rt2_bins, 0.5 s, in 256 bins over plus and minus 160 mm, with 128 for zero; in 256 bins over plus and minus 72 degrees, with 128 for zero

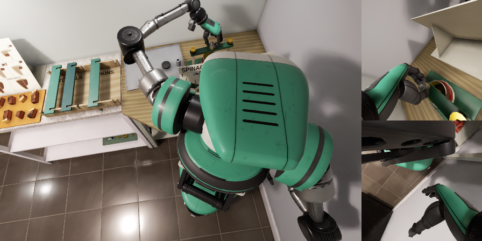R 36 -255 785, -67 -59 -46, 40 23 -89, 96, tips 15 -12 123, 21 106 124, 4 106 125, -13 107 122, -28 104 102. L 510 247 1034, 0 0 -100, -24 97 0, 19, tips 18 -31 124, 24 -65 125, 6 -64 125, -10 -43 56, -22 -42 51. Base. Camera -212 14 1778, 33 24 -91, 43 -90 -8

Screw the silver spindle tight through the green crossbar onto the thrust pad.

0 128 128 128 128 128 128 0 128 128 128 128 128 128 128 128 128 128 128 128 128 128 128 128 128 128 128 128 107 247 125 130 128 128 127 128 128 126 129 128 128 128 128 128 128 128 128 128
